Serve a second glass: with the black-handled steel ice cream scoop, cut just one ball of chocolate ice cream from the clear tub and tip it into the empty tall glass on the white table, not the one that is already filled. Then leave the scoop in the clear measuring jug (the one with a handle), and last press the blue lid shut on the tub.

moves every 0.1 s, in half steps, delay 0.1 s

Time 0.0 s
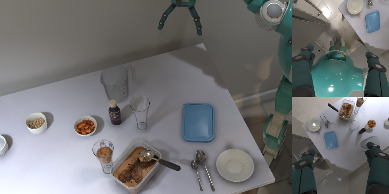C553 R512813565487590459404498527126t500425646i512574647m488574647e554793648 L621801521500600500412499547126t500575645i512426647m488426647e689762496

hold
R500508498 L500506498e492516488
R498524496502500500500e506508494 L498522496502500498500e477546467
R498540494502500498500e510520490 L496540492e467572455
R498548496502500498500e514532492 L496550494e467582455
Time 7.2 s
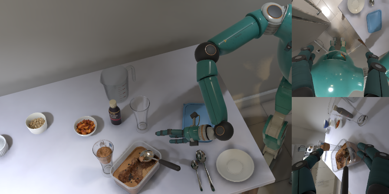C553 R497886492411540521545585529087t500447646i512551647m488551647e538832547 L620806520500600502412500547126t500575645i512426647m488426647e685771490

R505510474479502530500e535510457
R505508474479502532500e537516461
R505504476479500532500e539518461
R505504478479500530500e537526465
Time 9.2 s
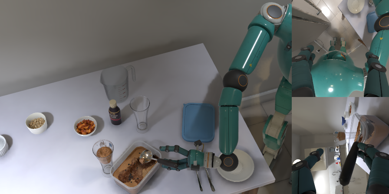C553 R495887471402506516506600499087t500447646i512551647m488552647e561846527 L620806520500600502412500547126t500575645i512426647m488426647e685771490

R501490534498500488500
R501490534498500488500
R501492532498500488500
R493494526498500484500
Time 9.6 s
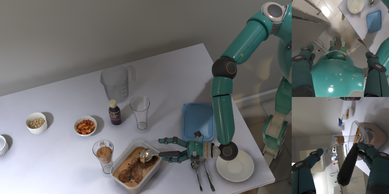C553 R495884479402515515515599497087t500447646i512551647m488552646e551835534 L620806520500600502412500547126t500575645i512426647m488426647e685771490

R482496518498500480500
R474500511497500476500
R470500505495500474500
R470500505495500474500
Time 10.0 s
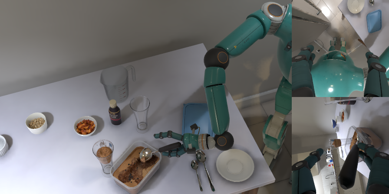C553 R492884483406529515529596496087t500447646i512551647m488552646e545829540 L620806520500600502412500547126t500575645i512426647m488426647e685771490

R472502505495500474500
R482502502498500484500m500499500
hold
hold
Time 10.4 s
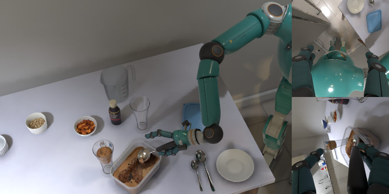C553 R486884484412545514545589493087t500447646i512551647m488552646e541827544 L620806520500600502412500547126t500575645i512426647m488426647e685771490

Rt500506500
Rt500526500
Rt500522501
Rt500530494
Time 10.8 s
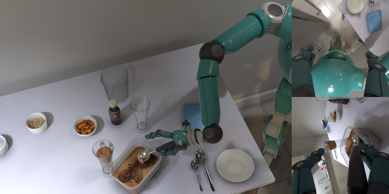C553 R486884484412545514545589493079t500455646i512551647m488552646e541827544 L620806520500600502412500547126t500575645i512426647m488426647e685771490

Rt500531488
Rt500530486
Rt500526482
Rt500521484
